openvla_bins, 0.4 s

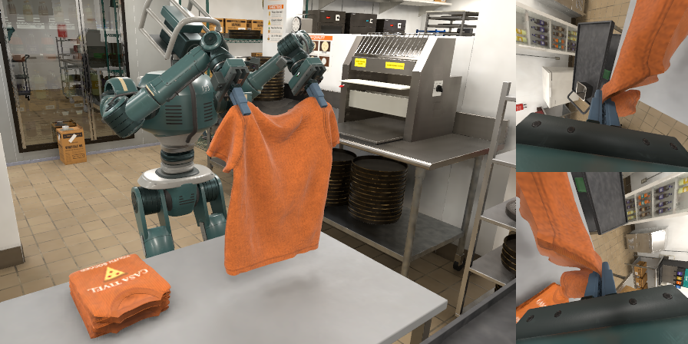R -33 -144 993, 38 86 -33, 41 -48 -78, 3. L 173 -184 1126, 38 86 -33, -41 48 78, 3. Base. Camera 675, 2 -95 -32

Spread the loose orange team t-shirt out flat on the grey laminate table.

128 128 128 128 128 128 0 128 128 128 128 128 128 0 169 157 128
